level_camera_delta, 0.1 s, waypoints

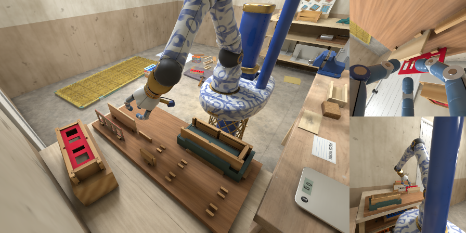R -153 394 503, -53 77 35, -46 9 -88, 26, tips 0 -21 146, 18 11 147, -18 11 146. Base. Camera 544, -1 65 76, 100 1 0

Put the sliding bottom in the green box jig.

R477505511499509506499t500500500i499499499m500500500 B500500500
